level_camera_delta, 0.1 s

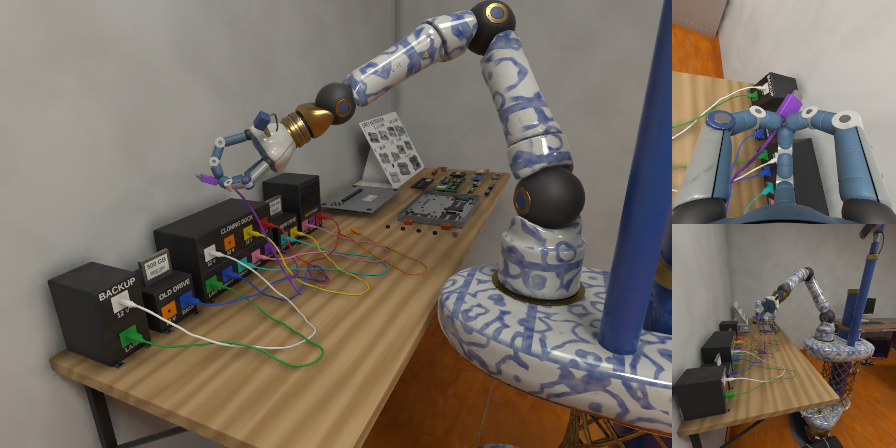R -214 186 757, -84 46 -29, -46 -29 84, 4, tips 0 -11 133, 9 5 132, -7 6 133. Base. Camera 494, -1 34 94, 100 4 0

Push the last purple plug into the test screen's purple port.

R513507522502511488498t500501500i500500500m501498499 B500500500
